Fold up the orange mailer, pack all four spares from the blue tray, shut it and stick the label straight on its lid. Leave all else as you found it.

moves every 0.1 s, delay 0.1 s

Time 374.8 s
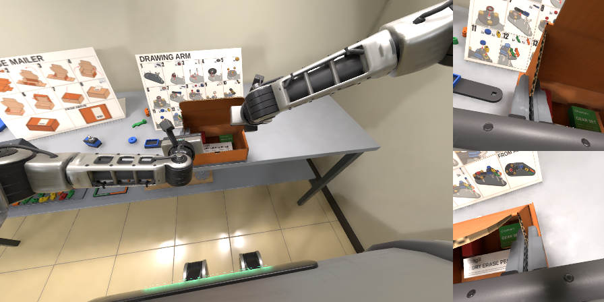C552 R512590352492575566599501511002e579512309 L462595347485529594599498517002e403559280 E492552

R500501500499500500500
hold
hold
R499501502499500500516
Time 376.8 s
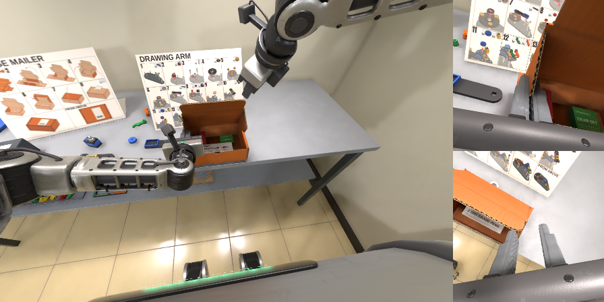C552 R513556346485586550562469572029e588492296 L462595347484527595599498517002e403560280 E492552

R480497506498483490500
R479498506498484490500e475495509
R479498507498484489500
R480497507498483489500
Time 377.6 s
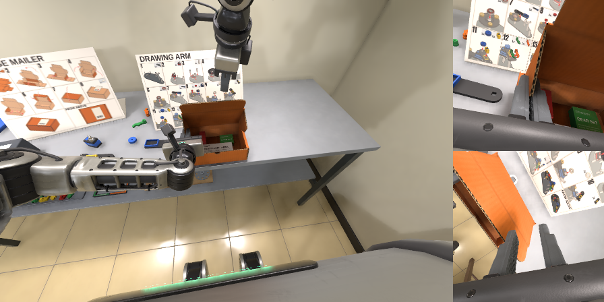C552 R496555352491592537509463593029e568491304 L462595347484527595599498517002e403560280 E492552

R478524501498484491512
R486526490499490494500e482506505
R495525481500495497525e494501501
R500528485e498505503
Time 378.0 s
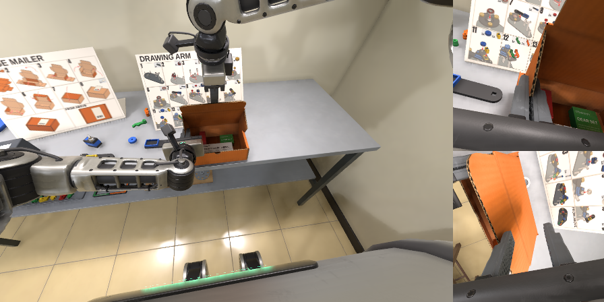C552 R488564350495594534488465593054e557496308 L462595346485527595599498517002e403559280 E492552

R500536494499500500496e496513507
R500537506499500500500e494518508
R499534513497500500469e492521509
R499527514492501499500
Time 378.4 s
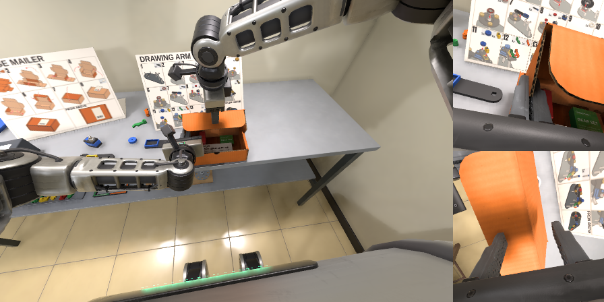C552 R488577348495594533486467593049e556499310 L462595347484527595598499517002e403559280 E492552

R498520514488501499500
R499516508490500499500
hold
hold
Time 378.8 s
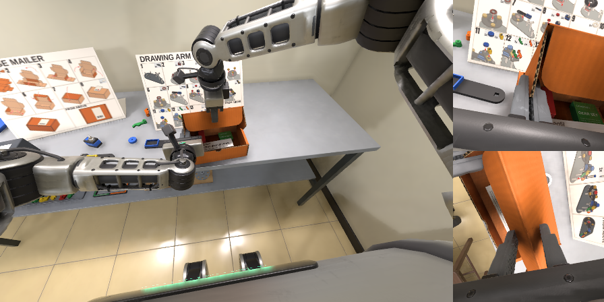C552 R487583352497598520485480597031e552508313 L461596347482527595598500519002e404560280 E492552

R501504502
hold
hold
L503500499500502498514
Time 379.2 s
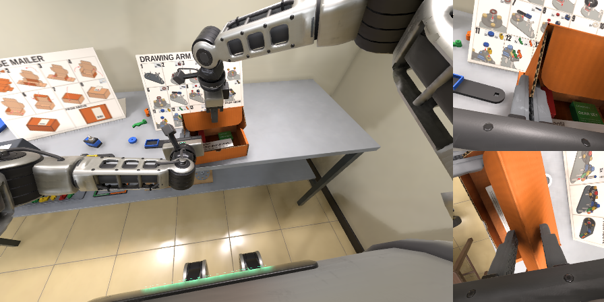C552 R487584352497598520485480597031e552508313 L461596347482527595598500519002e404560280 E492552

R501503501
hold
hold
L500499497
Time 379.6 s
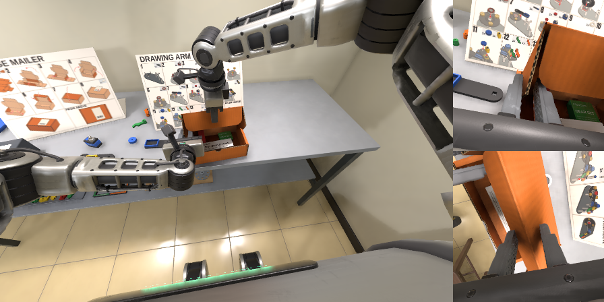C552 R487584352497598520485479597031e552508313 L462595347484527595599499517016e403560280 E492552

L500494481500501500500e494498497
L498490465500504500503e486496491
L487490470500510500500e468487480
R501504500501501500500 L474494483500515501503e454476468
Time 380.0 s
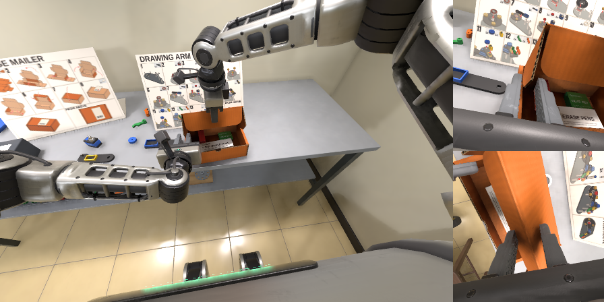C552 R487584352497598520485479597031e552508313 L462593337489528595599498512019e400559278 E492552

R503508497507500501500 L467496490501518501500e449469458
R504514492513499502500 L467496490500519501500
R504517490515498502500 L463496488500518503500
R504517491515498503500 L458497485500516507500
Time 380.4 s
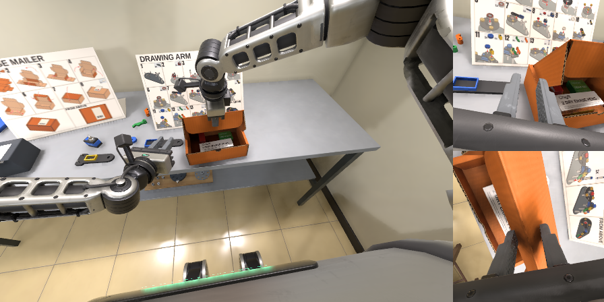C552 R488587350494594533484467593032e554506312 L448590332513527595599500487023e381547262 E492552

R504517491515498503500 L454499483500511511500
R504518492516498503500e503509503 L452499482500507514503
R503519493516499503500e501516505 L451499483501505516500
R503519493515499503500e499520506 L450499483501504517500
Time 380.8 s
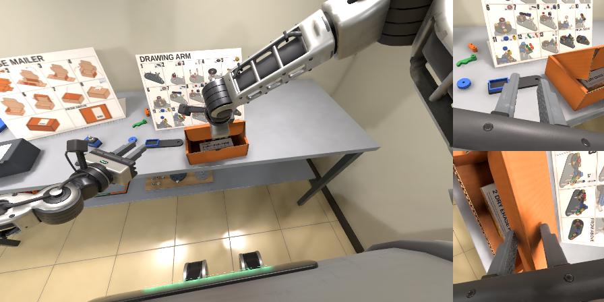C552 R489593346489584553483445582032e555506312 L428589324522530593594517472026e370537235 E492552

R502519494515499503500e497524506 L450499482501504516500
R502518495513500503505e499529506 L450499482501504516500
R501512497502501501500e504518504 L452499484501504516500
R501505499490501498500e504499500 L454499485502504515500
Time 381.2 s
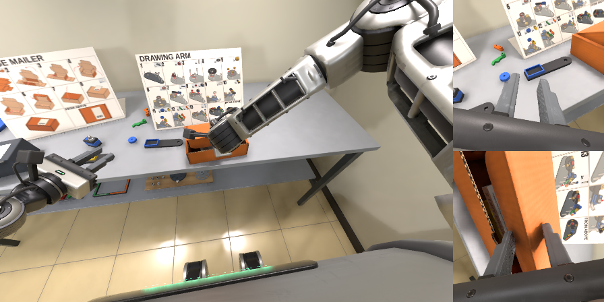C552 R489600343485571568484430570039e554515315 L407589316520534592586540467026e370531213 E492552

R501502500486500497500 L459499485501503513500
R501502498488500498500e502496499 L463501486500502512500e506493480
R501501498490500498500e503500500 L465499488501502512500e503484491
R501501496488500498500e502496499 L461500486501503513500
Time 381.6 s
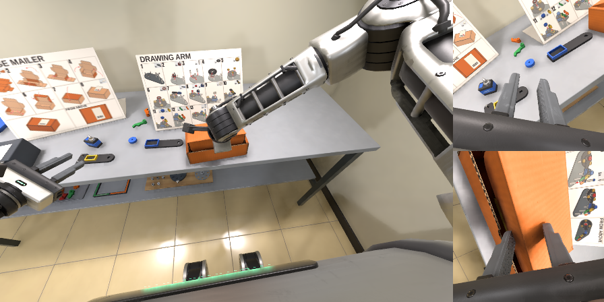C552 R490601343488582556482443580039e556515314 L390589310517537592575556464026e373529201 E492552

R501501495487500498503e500494498 L455499483501504515500
R501502496486500497500 L451498482501505516500e502477501
R501505499486500497500 L451498482501505516500e500477509
R500507500486500497500 L450499482501504516500e500480510
